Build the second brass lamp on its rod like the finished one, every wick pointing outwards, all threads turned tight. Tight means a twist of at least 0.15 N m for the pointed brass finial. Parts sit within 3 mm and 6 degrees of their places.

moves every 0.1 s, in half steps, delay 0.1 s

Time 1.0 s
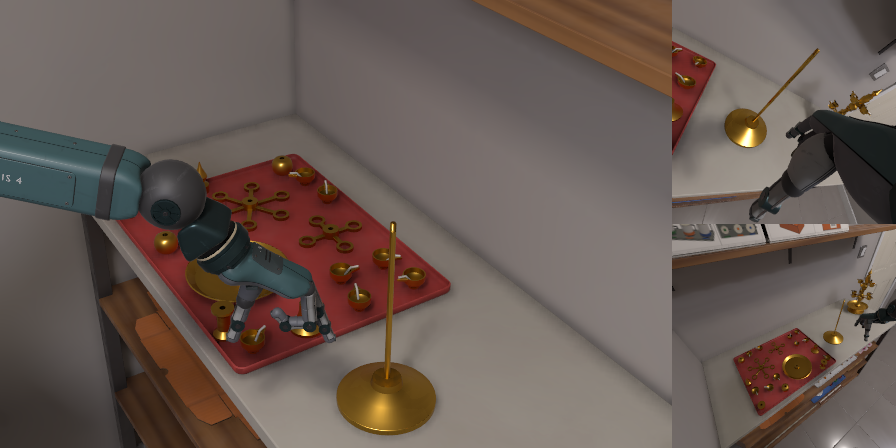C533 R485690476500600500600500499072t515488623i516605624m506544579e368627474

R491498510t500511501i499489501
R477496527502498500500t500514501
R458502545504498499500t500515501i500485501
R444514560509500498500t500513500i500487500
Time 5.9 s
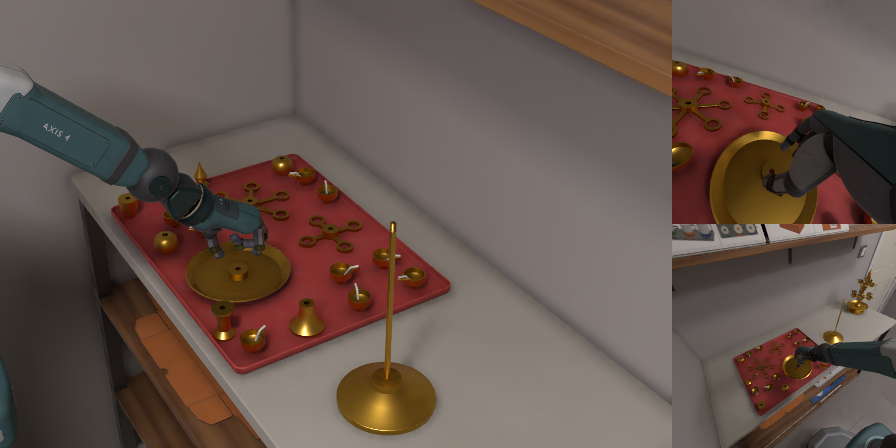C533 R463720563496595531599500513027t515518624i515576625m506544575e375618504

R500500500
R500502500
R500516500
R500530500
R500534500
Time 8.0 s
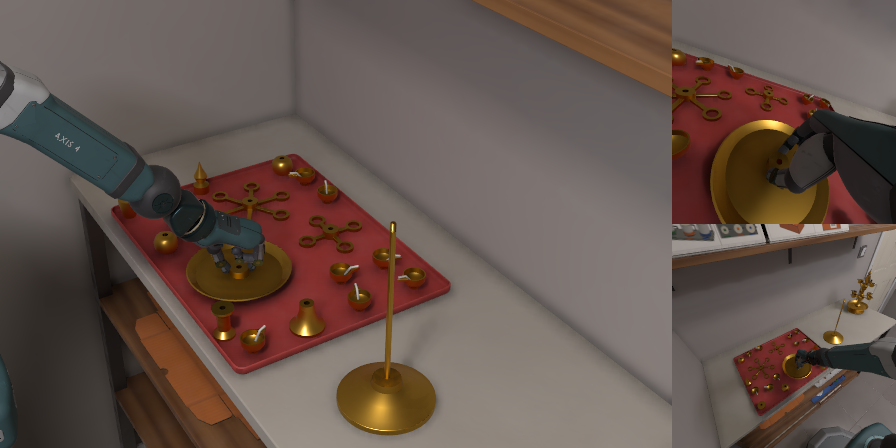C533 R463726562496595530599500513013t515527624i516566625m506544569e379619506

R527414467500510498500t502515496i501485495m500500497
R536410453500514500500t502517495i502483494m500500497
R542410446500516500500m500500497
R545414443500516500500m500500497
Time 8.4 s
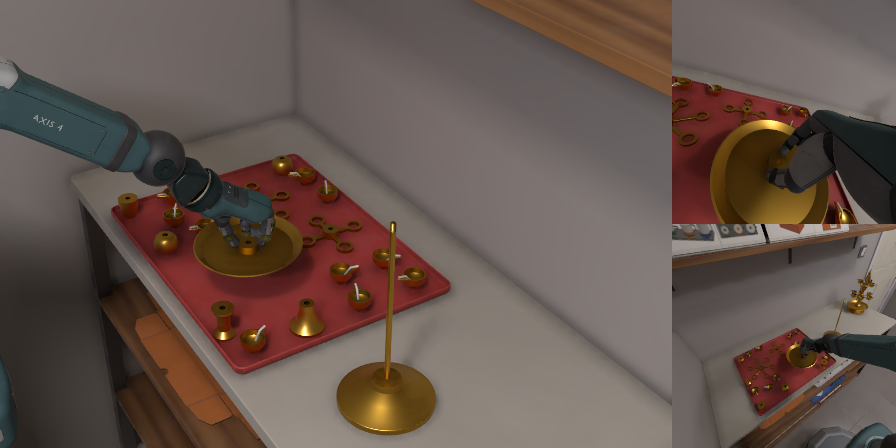C533 R469708555498595531600500505013t515526624i515565625m506544566e372618501

R545416441500516500500i502484495m500501498
R546418439500516500500
R546418439500516500500
R546418439500516500500
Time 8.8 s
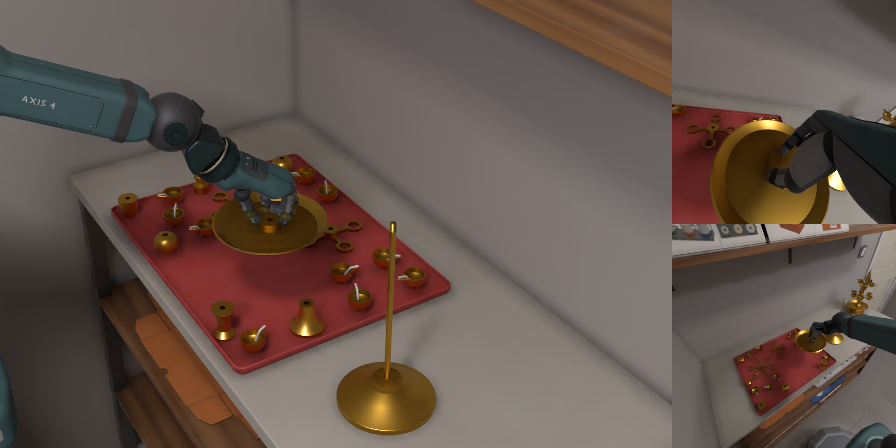C533 R479690543502595531600500492014t515526624i515565625m506545563e368617499

R546416437498514500500
R548418438498514500500
R548420438500516498500
R546420437500516498500
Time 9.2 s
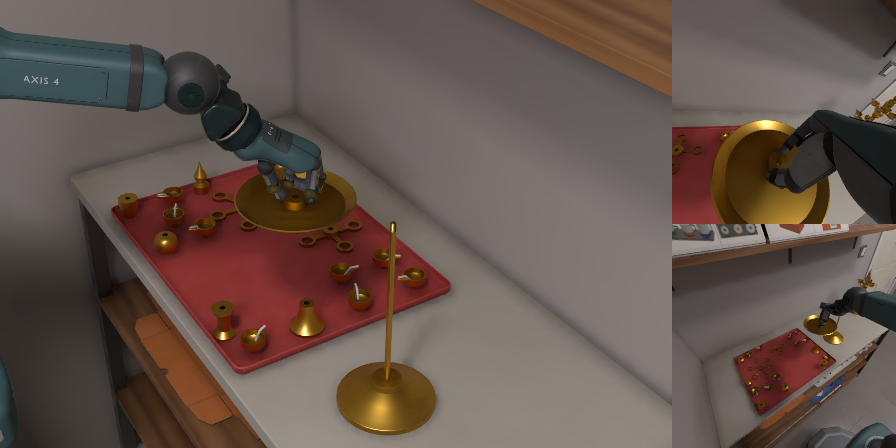C533 R489673530505595530598500481014t515526624i515565625m506545563e370618499

R547422435500514500500
R552430432500514500500
R557438427500516500500
R560448422500516500500
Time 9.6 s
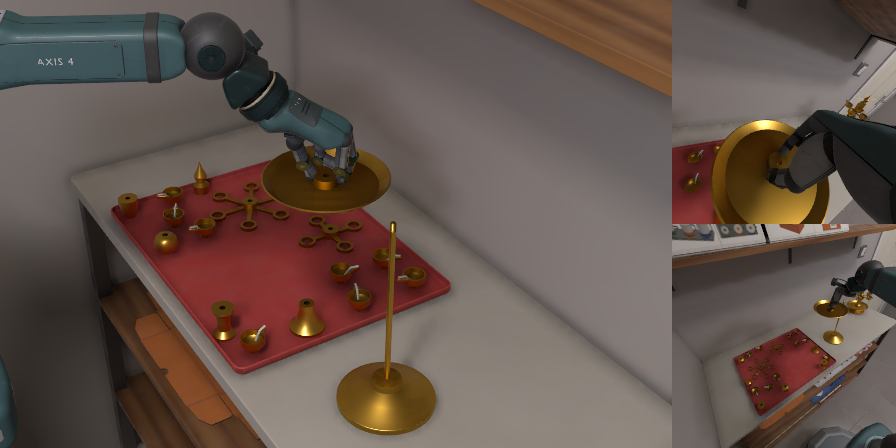C533 R500657517509595530595500470014t515526624i515565625m506545563e377618499

R563462419499516498500
R563478419499516498500
R558496422500514498500
R546514437500512500500
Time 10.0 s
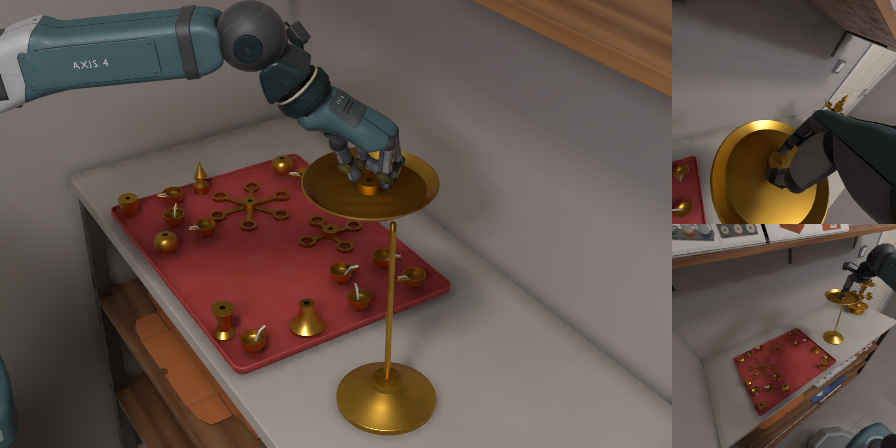C533 R513650500512595528591500459014t515526624i515565625m506545563e391622497

R528528462
R511526482
R502514492
R499502498500500498500
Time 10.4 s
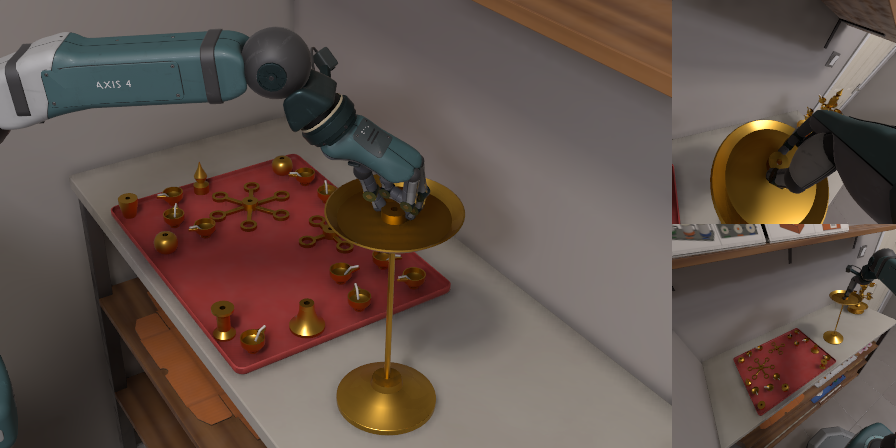C533 R519656493513595528590500456014t515526624i515565625m506545563e398625495

hold
hold
R498500500498498501500
R498502500498496501500
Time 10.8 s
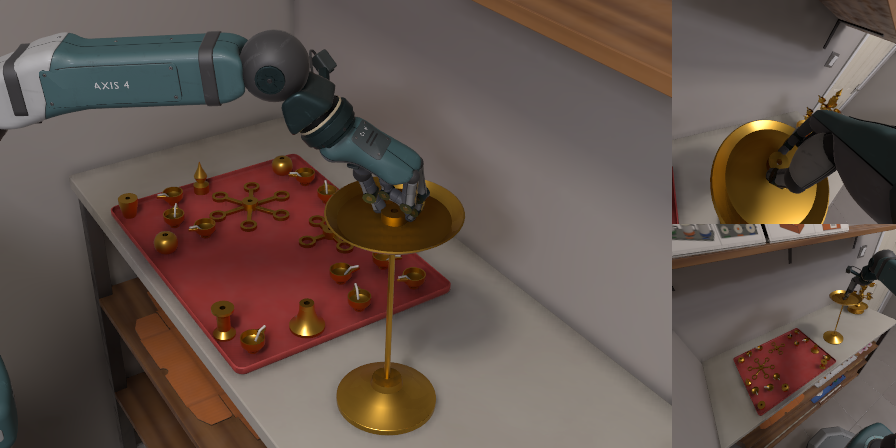C533 R519656493514595528590500456014t515526624i515565625m506545563e397624495

R498504501
R500506502
R500512500t503517495m500500499
R500518500
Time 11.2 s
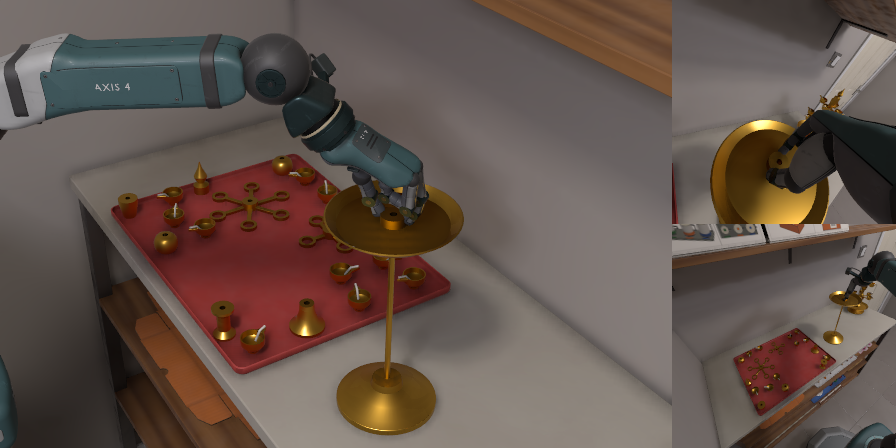C533 R518657493513595527590500457014t515526624i515565625m506545563e397624495

R498534500
R498552500
R502580500500500502500
R500584500
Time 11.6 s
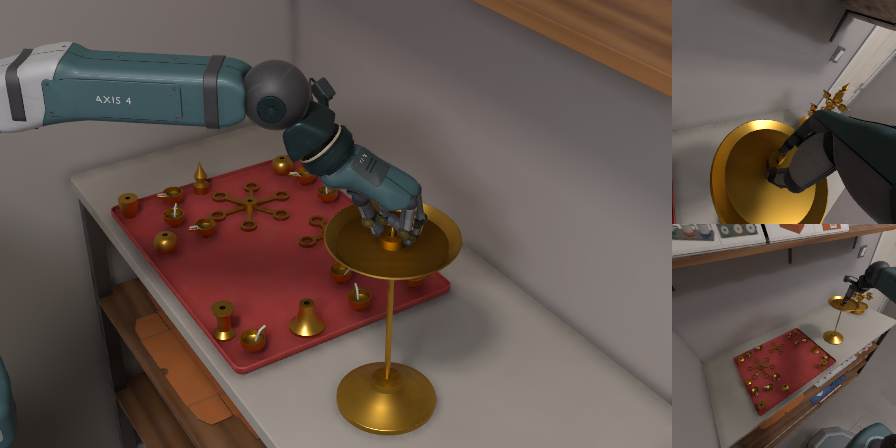C533 R519667493513596527590500457014t517527624i515566625m506545562e396624495

R498586500
R500588500
R500588500
R500588500
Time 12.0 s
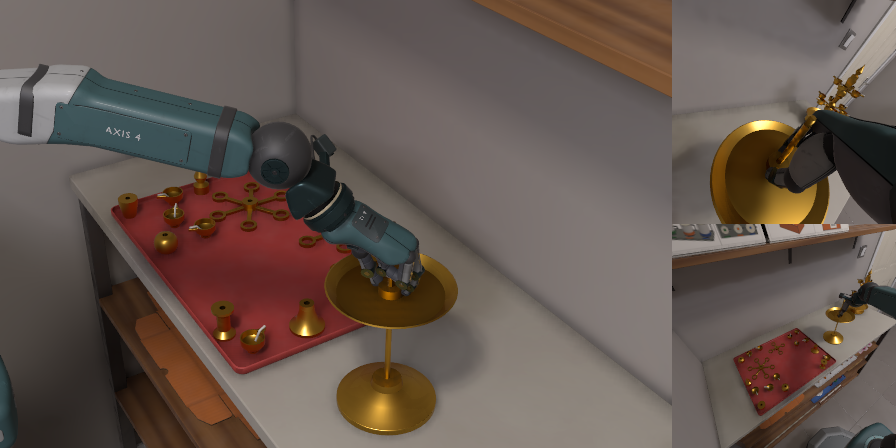C533 R519686493513596527590500457014t517527624i515566625m506545562e397624495

R500590500
R500588500
R500586500
R500584500t501516496
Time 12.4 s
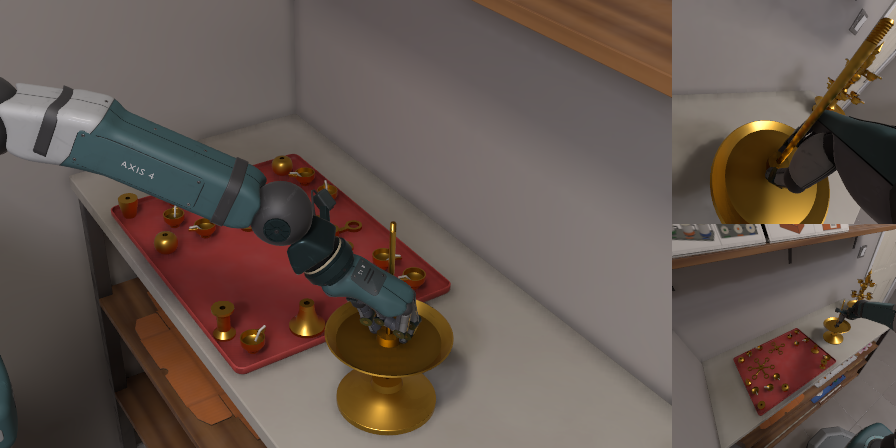C533 R519705493513596527590500457014t517527624i515566625m506545562e401626495

R500566500
R500546500t500512497i502487497
R498524500t501504499i501496499
Rt500499500i500501500
